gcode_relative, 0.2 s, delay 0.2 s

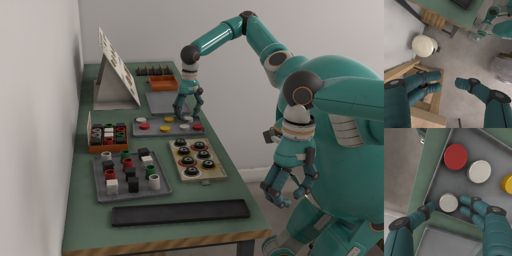R 369 -408 27, 2 0 -100, 91 42 2, 46, tips 0 -32 146, 12 31 146, -12 31 146. L 321 427 170, 0 0 -100, -93 -36 0, 22, tips 0 20 129, 12 -19 131, -12 -19 131. Base. Camera 665 1118 651, -18 -90 -40, -98 19 2

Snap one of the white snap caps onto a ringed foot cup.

T1 G91 G1 X-0.5 Y1.0 Z-0.4 A0.0 B0.0 C0.0 S40.3
T1 M100 (thumb) 0.0 3.3 0.0
T1 M100 (index) 0.0 -3.6 0.1
T1 M100 (middle) 0.0 -3.6 0.1
T2 G91 G1 X0.0 Y0.0 Z0.0 A0.0 B0.0 C0.0 S22.6
